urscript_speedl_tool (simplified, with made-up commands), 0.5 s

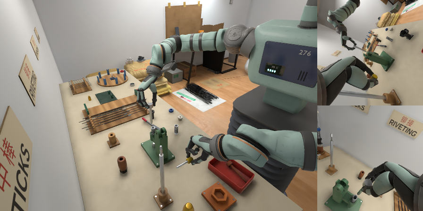R -46 342 551, 16 94 -30, -86 -1 -51, 16, tips 12 25 105, 18 52 106, 3 54 105. L 84 416 347, -36 93 2, 50 21 -84, 4, tips 13 -28 104, 14 -52 105, 5 -38 52. Camera 578, -2 53 85, 100 4 0

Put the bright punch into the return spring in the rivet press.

right: speedl(in_tool([-0.001, -0.007, 0.020, 0.00, 0.00, 0.00]), a=5)
right: rq_move(252)
right: set_thumb([0.000, 0.000, 0.000])
right: set_index([0.000, 0.000, 0.000])
right: set_middle([0.000, 0.000, 0.000])
left: speedl(in_tool([0.000, 0.000, 0.000, 0.00, 0.00, 0.00]), a=5)
left: rq_move(255)
left: set_thumb([0.002, -0.001, 0.000])
left: set_index([-0.002, -0.002, 0.001])
left: set_middle([0.000, 0.000, 0.000])
